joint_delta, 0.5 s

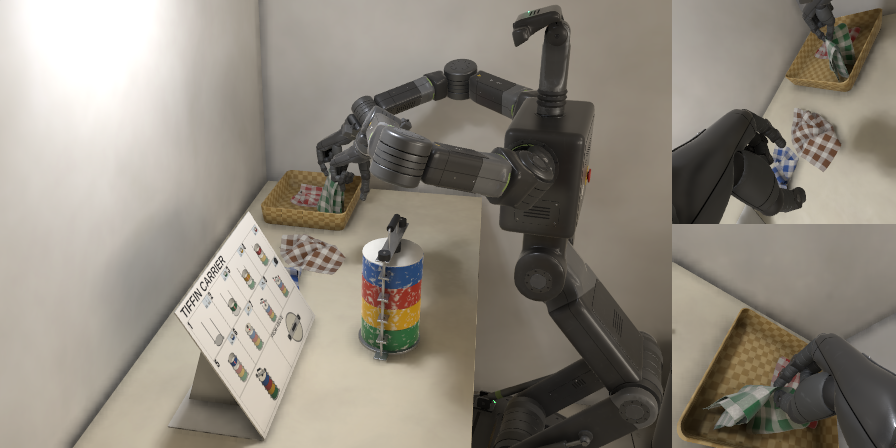R joints 100 34 -108 84 63 -54 63, 625 -170 152, 3 0 -100, 100 0 3, 0, tips 12 39 123, 18 52 125, 6 45 63, -10 43 56, -22 42 51. L joints 124 51 -113 124 78 -56 54, 434 136 248, 0 0 -100, -91 42 0, 36, tips 15 -12 125, 15 -82 126, 6 -44 74, -10 -40 66, -21 -39 60. Torso joints 295. Base. Camera -140 1652 954, 34 -83 -44, -93 -38 0

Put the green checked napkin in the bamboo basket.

R467461506419501533473500t505518493i501483492m500500501r500500501l500500500 Lt500500500i500500500m499500500r500500500l500500499 B500500500
